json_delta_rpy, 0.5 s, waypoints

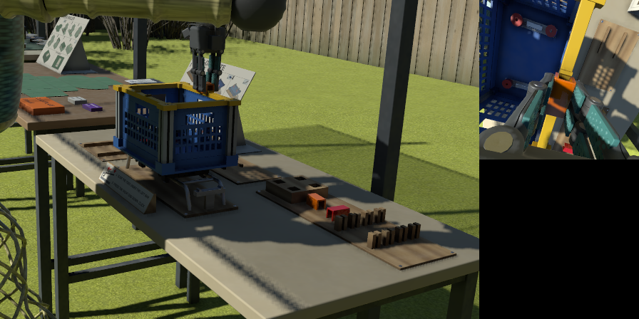R 662 -11 278, -1 -1 -100, 100 6 -1, 25. Base. Camera -112 -1554 562, 48 83 -27, 87 -49 5

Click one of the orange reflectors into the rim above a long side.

{"arm": {"position": {"x": 0.4, "y": 0.4, "z": -6.6}, "rotation": {"roll": 0.0, "pitch": -0.1, "yaw": -0.1}, "grip": 0.00}}
